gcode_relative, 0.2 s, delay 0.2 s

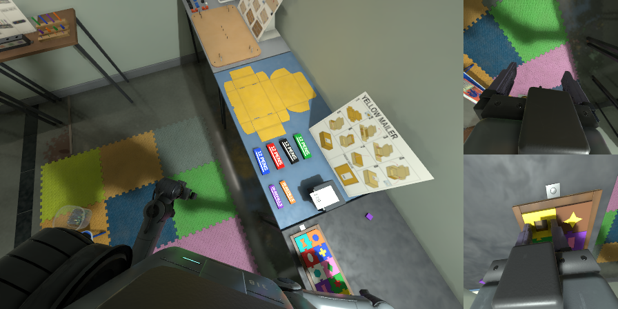R -16 -561 30, 0 0 -100, -61 80 0, 40. L 200 250 58, 0 0 -100, 0 -100 0, 94. Base. Camera 210 15 834, 30 9 -95, 29 -96 0

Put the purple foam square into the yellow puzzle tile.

T1 G91 G1 X24.1 Y-6.1 Z4.5 A0.0 B0.1 C6.4 S37.1
